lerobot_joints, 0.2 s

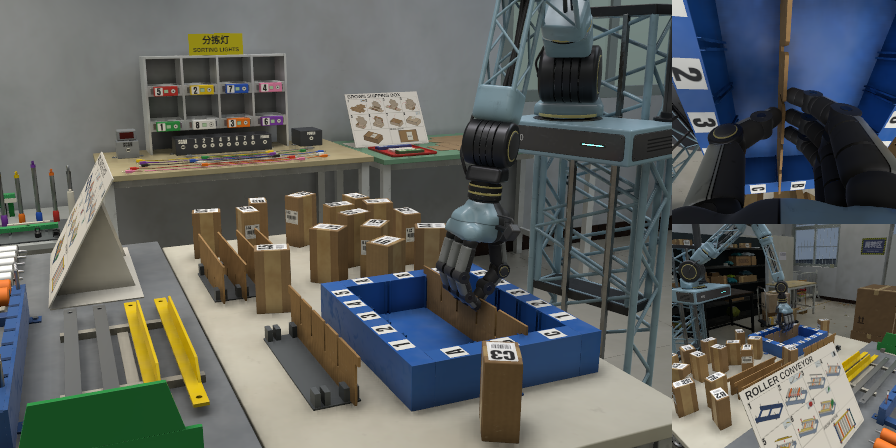R joints -27 45 -6 117 3 14 37, 618 202 96, 10 -3 -99, 95 -29 10, 1, tips 0 -14 175, 30 10 178, 0 10 178, -30 10 178. Torso joints 586. Camera 1575 1032 548, -59 -77 -25, -79 61 -2
{"j1.pos": -26.7, "j2.pos": 44.5, "j3.pos": -6.2, "j4.pos": 116.7, "j5.pos": 2.9, "j6.pos": 14.3, "j7.pos": 36.9, "grip.pos": 1, "thumb_x.pos": 0.0, "thumb_y.pos": -14.4, "thumb_z.pos": 175.2, "index_x.pos": 30.3, "index_y.pos": 10.1, "index_z.pos": 177.6, "middle_x.pos": 0.0, "middle_y.pos": 10.1, "middle_z.pos": 177.8, "ring_x.pos": -30.3, "ring_y.pos": 10.2, "ring_z.pos": 177.9, "t1.pos": 585.8}

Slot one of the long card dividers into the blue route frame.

{"j1.pos": -26.7, "j2.pos": 44.6, "j3.pos": -6.2, "j4.pos": 116.6, "j5.pos": 2.9, "j6.pos": 14.3, "j7.pos": 36.9, "grip.pos": 2, "thumb_x.pos": 0.0, "thumb_y.pos": -16.3, "thumb_z.pos": 175.2, "index_x.pos": 30.3, "index_y.pos": 12.2, "index_z.pos": 177.6, "middle_x.pos": 0.0, "middle_y.pos": 12.3, "middle_z.pos": 177.8, "ring_x.pos": -30.3, "ring_y.pos": 12.4, "ring_z.pos": 177.9, "t1.pos": 585.7}
